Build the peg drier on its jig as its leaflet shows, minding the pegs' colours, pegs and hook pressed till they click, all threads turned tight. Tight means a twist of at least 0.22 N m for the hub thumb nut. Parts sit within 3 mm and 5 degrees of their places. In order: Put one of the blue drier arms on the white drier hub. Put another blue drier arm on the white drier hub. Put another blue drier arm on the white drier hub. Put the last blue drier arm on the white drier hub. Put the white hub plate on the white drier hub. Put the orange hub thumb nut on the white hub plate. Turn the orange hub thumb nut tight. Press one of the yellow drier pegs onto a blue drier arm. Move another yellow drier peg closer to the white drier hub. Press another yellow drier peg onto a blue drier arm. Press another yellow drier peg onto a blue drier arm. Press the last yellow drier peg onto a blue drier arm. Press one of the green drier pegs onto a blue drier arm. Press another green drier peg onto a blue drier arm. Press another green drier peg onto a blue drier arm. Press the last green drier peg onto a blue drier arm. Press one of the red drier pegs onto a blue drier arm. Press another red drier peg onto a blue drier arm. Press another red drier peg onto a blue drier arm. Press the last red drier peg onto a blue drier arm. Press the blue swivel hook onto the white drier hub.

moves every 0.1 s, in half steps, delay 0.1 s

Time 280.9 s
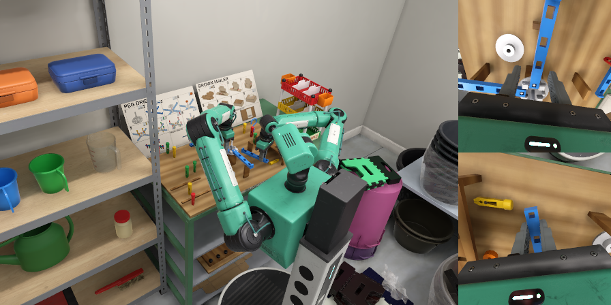C536 R564772613499600500445500417018e653724640 L512757604500600499444500583046e491672519

R499436497500522500500 L514486407e491458434
R496460499498536499500 L515490394e486460424
R494478500498552499500 L516492391e487462422
R492490503500564500500 L516492391501500498500e488464420
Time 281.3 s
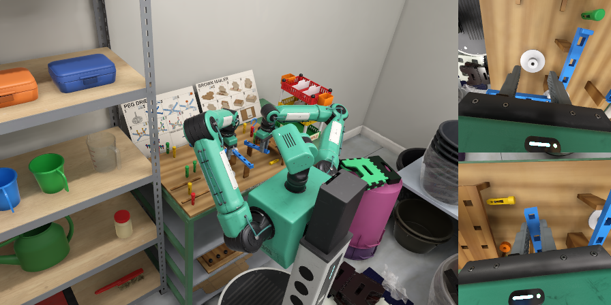C536 R563760613500600500428500431018e652718639 L515754585499600500444500583046e489663505

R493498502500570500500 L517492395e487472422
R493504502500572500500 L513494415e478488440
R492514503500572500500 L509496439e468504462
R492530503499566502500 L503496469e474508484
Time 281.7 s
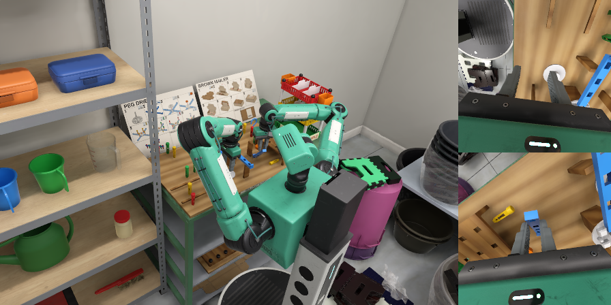C536 R562761614500600500403500477018e651716639 L518753565500600501444499583046e487656488

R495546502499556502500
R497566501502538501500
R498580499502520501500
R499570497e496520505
